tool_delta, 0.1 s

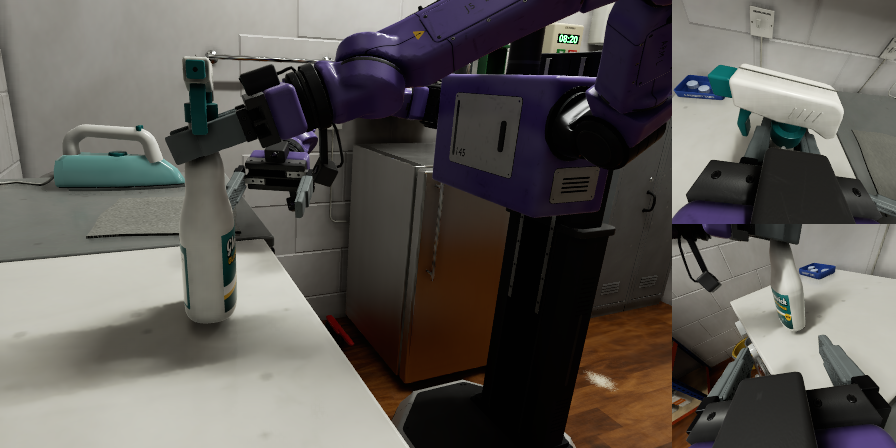R -98 180 653, -11 32 -94, -99 0 11, 94. L -155 72 482, -92 35 -20, -22 0 98, 35. Camera 272, 1 30 95, 100 -4 0

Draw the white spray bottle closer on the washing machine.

R500499499500500500500 L492547472480501508466
